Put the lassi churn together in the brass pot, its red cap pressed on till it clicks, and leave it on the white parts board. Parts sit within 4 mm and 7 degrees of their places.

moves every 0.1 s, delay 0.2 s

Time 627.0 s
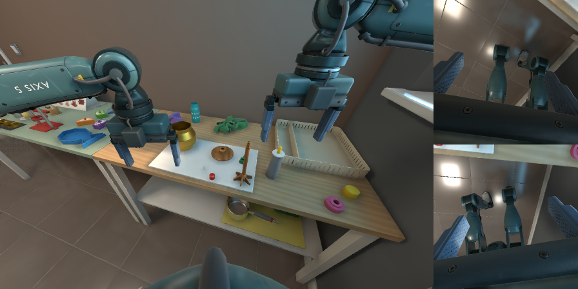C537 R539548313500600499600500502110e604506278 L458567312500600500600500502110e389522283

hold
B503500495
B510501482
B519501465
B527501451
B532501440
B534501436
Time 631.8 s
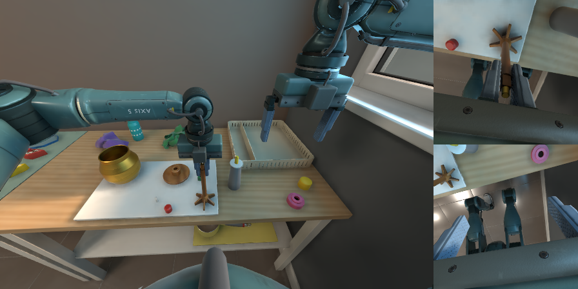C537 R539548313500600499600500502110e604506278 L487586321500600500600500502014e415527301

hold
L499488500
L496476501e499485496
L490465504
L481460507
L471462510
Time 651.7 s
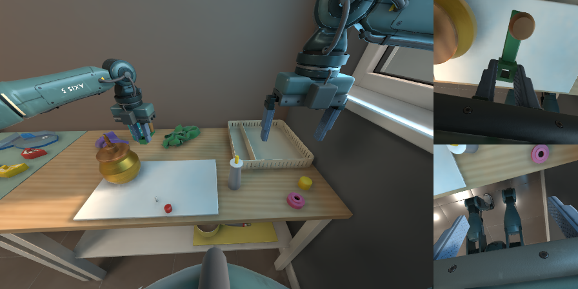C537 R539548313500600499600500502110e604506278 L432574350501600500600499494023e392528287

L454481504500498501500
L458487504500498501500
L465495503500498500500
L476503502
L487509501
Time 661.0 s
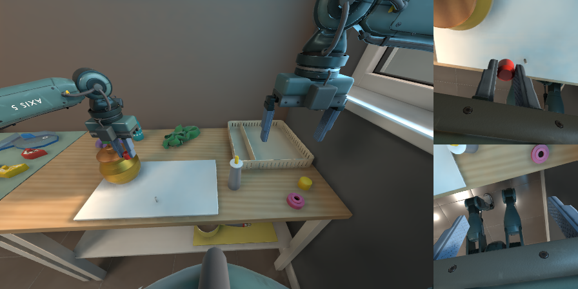C537 R539548313500600499600500502110e604506278 L425577334500600500600500499023e380531275

L464478527
L467485524
L473492520
L481502514
L489509508
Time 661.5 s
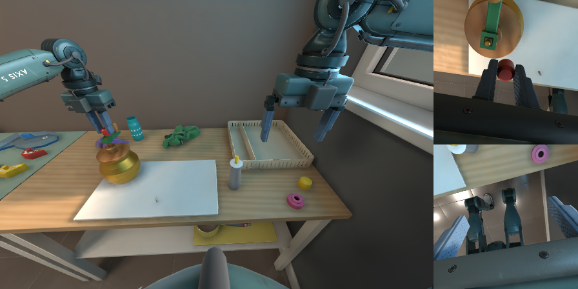C537 R539548313500600499600500502110e604506278 L405564348500600500600500499023e384527279

L495508504
hold
hold
hold
L500504499
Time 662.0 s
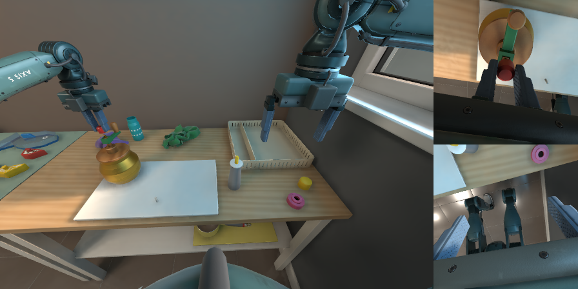C537 R539548313500600499600500502110e604506278 L400566353500600500600500499023e385528281

L500507499
L500509500
L500509500
L500508500
L500509500499500500500
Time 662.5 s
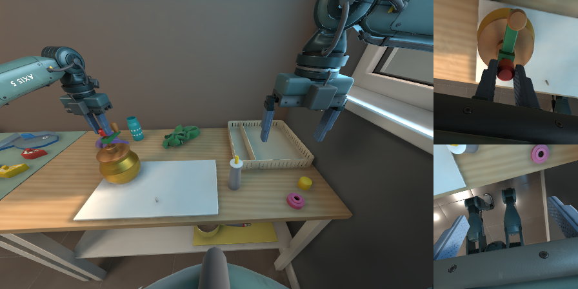C537 R539548313500600499600500502110e604506278 L400569353500600500600500499023e385529281

L500513500
L499516500
L499520500
L499522500
L499521500
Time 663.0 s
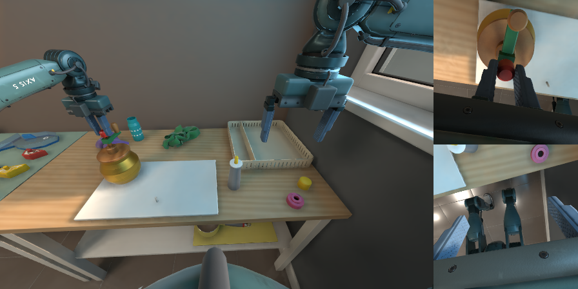C537 R539548313500600500600500502110e604506279 L399570353499600501600501499024e384530281

hold
hold
hold
L500505500
L500501500500500500519
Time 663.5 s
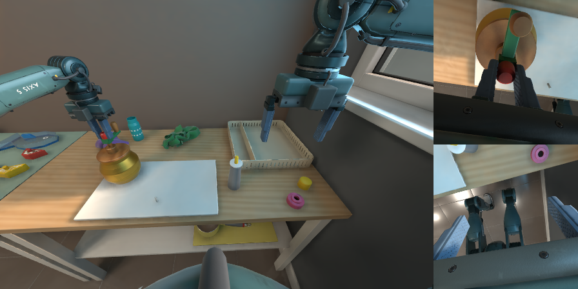C537 R539548313500600500600500502110e604506279 L400574353500600500600500499023e384531281

hold
L500501500500500500500
hold
L500498500
L500489500e502492500
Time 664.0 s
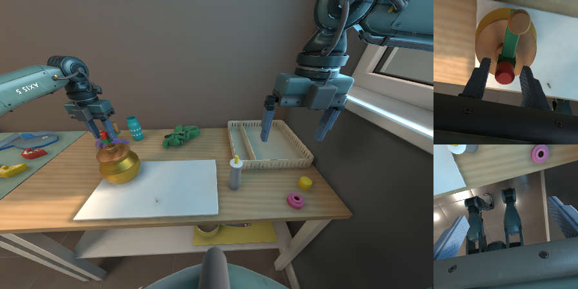C537 R539548313500600499600500502110e604506278 L400574352500600500600500499042e384531280

L500478500
L500469498
L499465496500500500538
L497468490
L496475482
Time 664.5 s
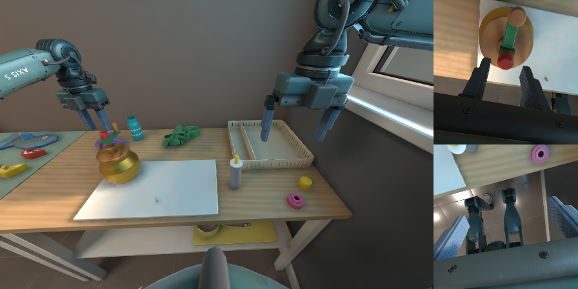C537 R539548313500600499600500502110e604506278 L400563352500600500600500499042e385527281

L493483473
L491489465
L490494461
L490498462
L492499470
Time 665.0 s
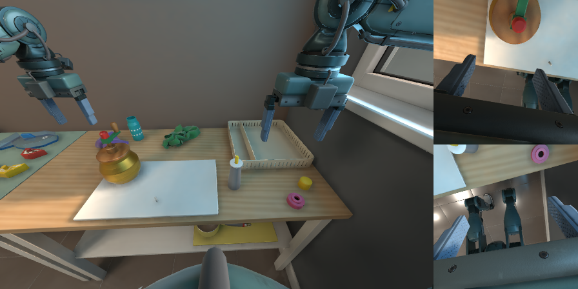C537 R539548313500600499600500502110e604506278 L396552338499600500600501499080e379524272

L495499478
L498500489
hold
hold
hold
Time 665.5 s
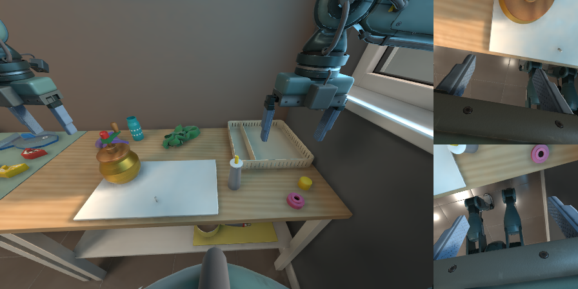C537 R539548313500600499600500502110e604506278 L393552326499600500600501499080e372527261

hold
hold
hold
hold
hold
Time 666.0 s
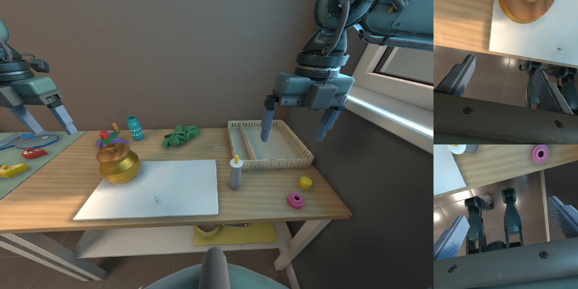C537 R539548313500600499600500502110e604506278 L393552326499600500600501499080e372527261

hold
hold
hold
hold
hold
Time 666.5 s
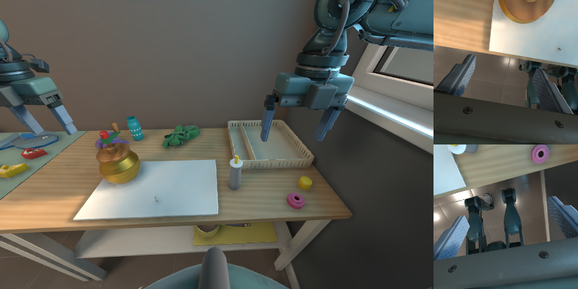C537 R539548313500600499600500502110e604506278 L393552326499600500600501499080e372527261

done
